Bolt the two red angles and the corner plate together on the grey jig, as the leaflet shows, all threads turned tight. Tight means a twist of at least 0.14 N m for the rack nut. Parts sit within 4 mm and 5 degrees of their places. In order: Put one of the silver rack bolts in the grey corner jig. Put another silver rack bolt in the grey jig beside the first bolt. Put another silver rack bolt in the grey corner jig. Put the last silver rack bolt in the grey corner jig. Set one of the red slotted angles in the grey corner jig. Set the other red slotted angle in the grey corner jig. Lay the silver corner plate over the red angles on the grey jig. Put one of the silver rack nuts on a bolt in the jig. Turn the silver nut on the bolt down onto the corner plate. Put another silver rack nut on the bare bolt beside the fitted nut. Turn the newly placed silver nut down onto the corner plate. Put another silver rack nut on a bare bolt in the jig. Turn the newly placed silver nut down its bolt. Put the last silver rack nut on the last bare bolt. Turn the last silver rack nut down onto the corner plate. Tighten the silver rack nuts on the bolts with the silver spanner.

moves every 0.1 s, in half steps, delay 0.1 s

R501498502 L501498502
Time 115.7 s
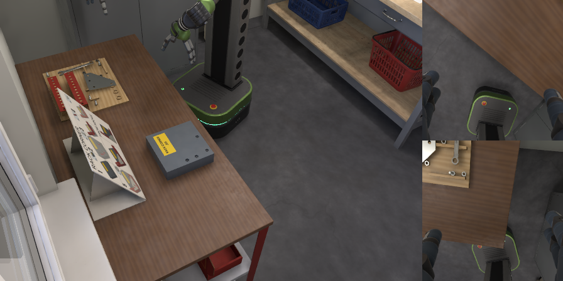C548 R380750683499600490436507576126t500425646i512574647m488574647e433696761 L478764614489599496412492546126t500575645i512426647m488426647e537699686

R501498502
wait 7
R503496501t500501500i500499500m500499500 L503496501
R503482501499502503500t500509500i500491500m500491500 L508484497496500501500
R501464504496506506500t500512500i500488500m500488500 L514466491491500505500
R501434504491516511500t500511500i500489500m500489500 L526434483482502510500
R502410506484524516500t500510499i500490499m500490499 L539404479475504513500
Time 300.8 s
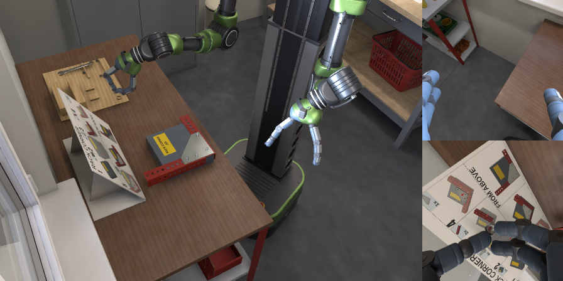C548 R427740521455582464589544491000t500490630i512510631m488504629e524726601 L570715434473577442416510553126t500575645i512426647m488426647e612725523

hold
R504498494500500500500
hold
hold
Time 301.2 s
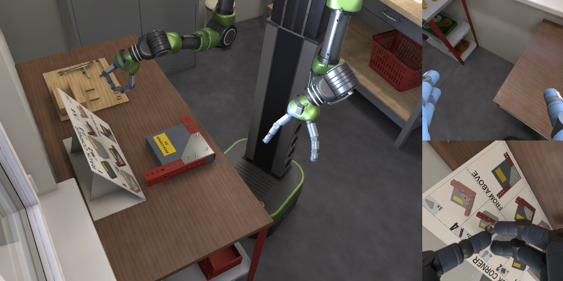C548 R426740523456582464589544490000t500490630i512510631m488504629e524726601 L569714436473577442416511553126t500575645i512426647m488426647e612725523

Rt500506496i500493497
hold
hold
R501498504 L501498504
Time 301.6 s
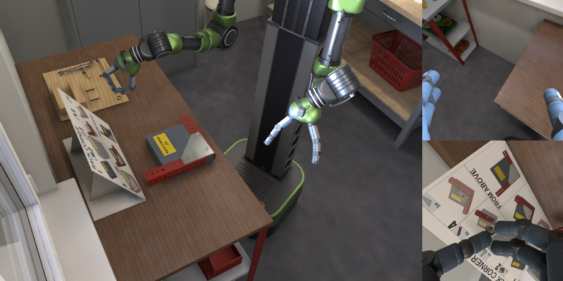C548 R426740522456582464589544490000t500490629i512511632m488504629e524726601 L569714435473577442416511553126t500575645i512426647m488426647e612725523

hold
hold
R513490494
R527484487501500497500
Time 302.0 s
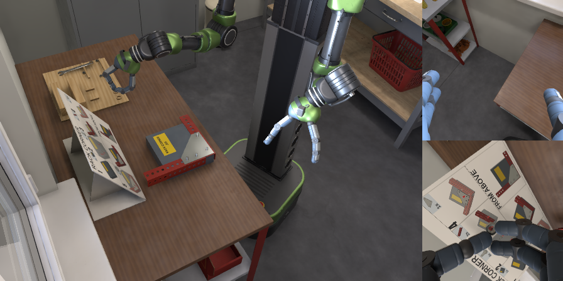C548 R426740522456582464589544490000t500491629i512511632m488504629e524726601 L569714435473577442416511553126t500575645i512426647m488426647e612725523

R559480468504500494500
R589482452505500490500
R614486437504498488500
R626492429501498485500
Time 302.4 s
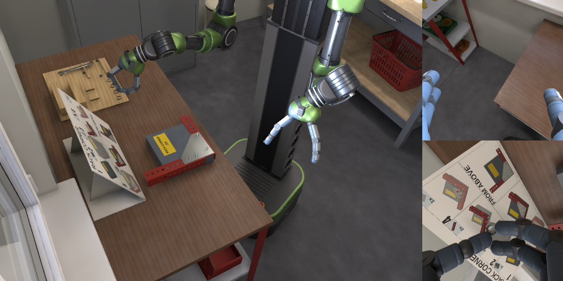C548 R433738518458584465590542491000t500491629i512511632m488504628e524726600 L569714435473577442416511553126t500575645i512426647m488426647e612725523

R632494427499496484500
R632498427494496483500
R634498426490494482500
R632498427487494481500
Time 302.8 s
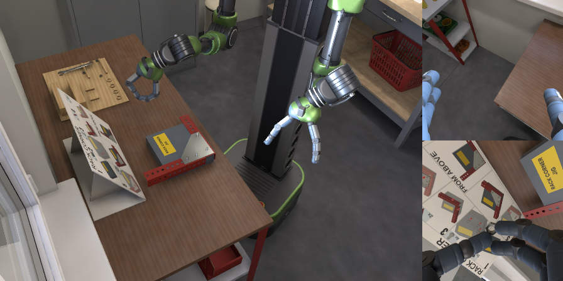C548 R452737507464587465593535492000t500491629i512511632m488504628e525726598 L569714435473577442416511553126t500575645i512426647m488426647e612725523

R634500426489494480500t500504498i500492495
R632506427495496478500
R624530429508498479500
R611556434520498477500
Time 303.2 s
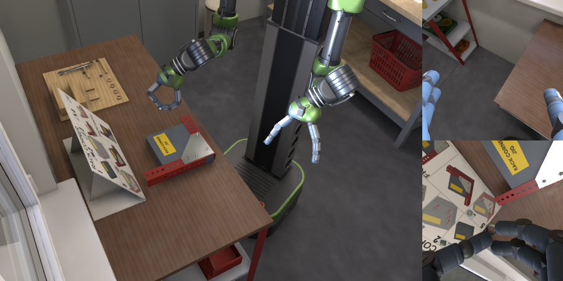C548 R472737496474588460596526493000t500490629i512511632m488504628e526726594 L569714435473577442416511553126t500575645i512426647m488426647e612725523

R589586445532498477500
R568608458539500477500
R547626470545500477500
R533634479546500479500
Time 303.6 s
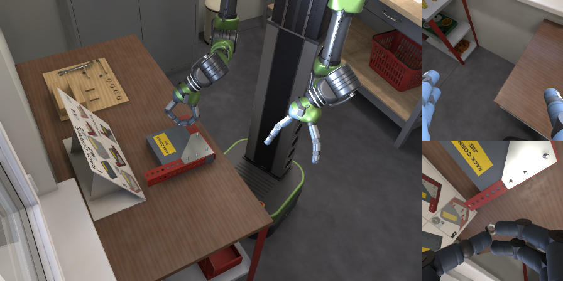C548 R488748487484595471599515496000t500490629i512511632m488504629e526724584 L569714435473577442416511553126t500575645i512426647m488426647e612725523

R521640487544500479500
R512636492537500479500
R508616497527500485500
R503586501515500489500
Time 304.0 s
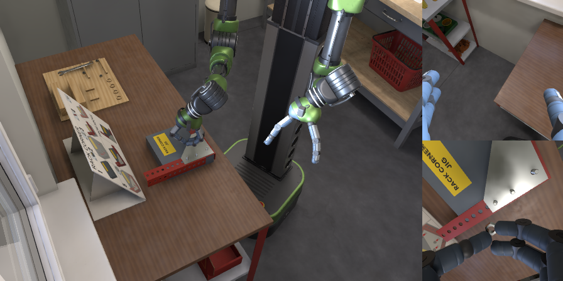C548 R492769484495600494600505498000t500490629i512511632m488504629e525720573 L569714435473577442416511553126t500575645i512426647m488426647e612725523

R501552504
hold
hold
R501502502
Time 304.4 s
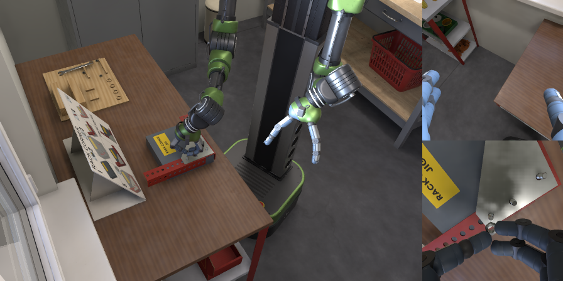C548 R493780484500600501600500498000t500490629i512511632m488504629e524718568 L569714435473577442416511553126t500575645i512426647m488426647e612725523

hold
hold
R498510501509502503500
R498522501517502507500
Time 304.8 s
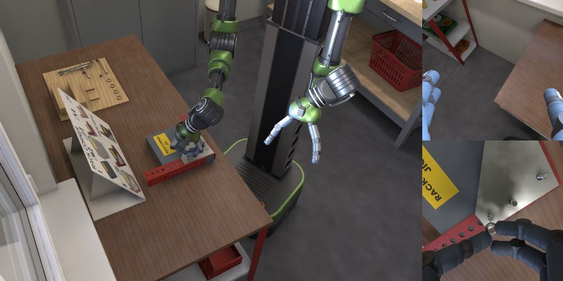C548 R493781484500600501600500498000t500490629i512511632m488504629e524718568 L569714435473577442416511553126t500575645i512426647m488426647e612725523

R498530501517502507500
R499530503
R499522504505500503500
hold
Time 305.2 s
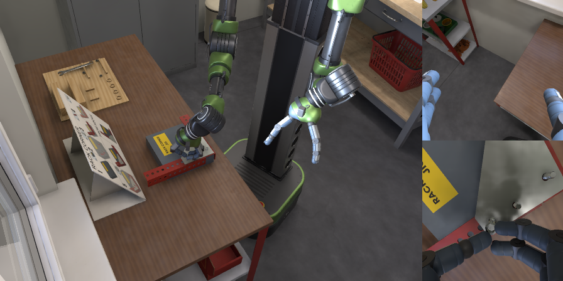C548 R493785484497600509600504498000t500490629i512511632m488504629e524715563 L569714435473577442416511553126t500575645i512426647m488426647e612725523

hold
hold
R501498502
hold
hold
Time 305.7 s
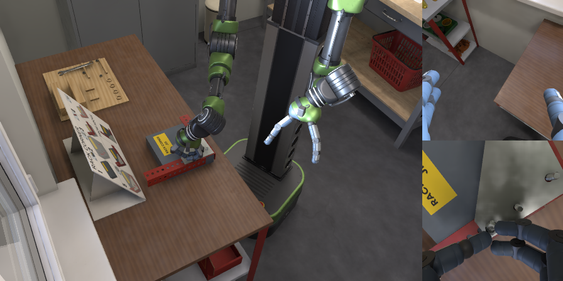C548 R492786484496599510600504498000t500490629i512511632m488504629e524715563 L569714435473577442416511553126t500575645i512426647m488426647e612725523

hold
R501500502
R501502502
R501504502500498500500
R501504502
R499504503
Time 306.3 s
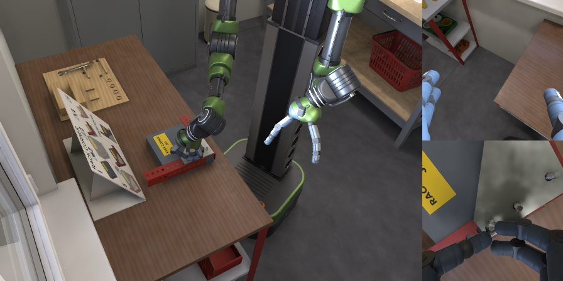C548 R493787484496599510600504498000t500490629i512511632m488504629e524715563 L569714435473577442416511553126t500575645i512426647m488426647e612725523

hold
hold
hold
hold
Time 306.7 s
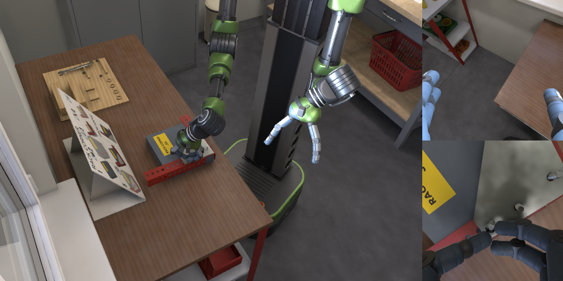C548 R493787484496599510600504499000t500490629i512511631m488504629e524715562 L569714435473577442416511553126t500575645i512426647m488426647e612725523

hold
hold
hold
R499498504
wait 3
R501502504
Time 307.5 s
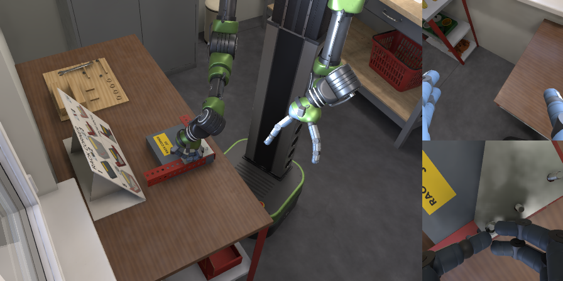C548 R492787484496599510600504499000t500490629i512511631m488504629e524715563 L569714435473577442416511553126t500575645i512426647m488426647e612725523

R501504504
R501508504
R501508502
R501508502
R501508502
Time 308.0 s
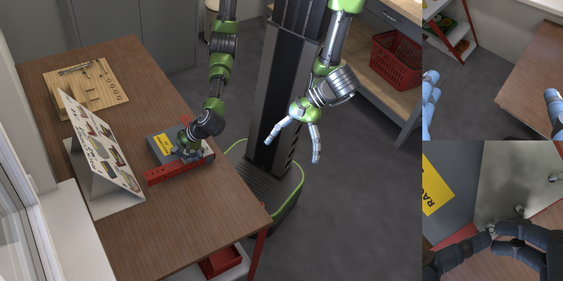C548 R493788484496599510600504499000t500490629i512511631m488504629e524715563 L569714435473577442416511553126t500575645i512426647m488426647e612725523

hold
hold
hold
R496502506489550497500
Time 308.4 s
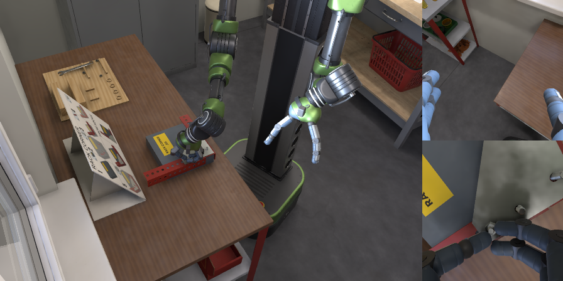C548 R493789484496599510600504499000t500490629i512511631m488504629e524715562 L569714435473577442416511553126t500575645i512426647m488426647e612725523

R492502509478598497500t500507496i500490494m500498499
R490502509478638497500
R490502509485656501500
R493502511494664500500
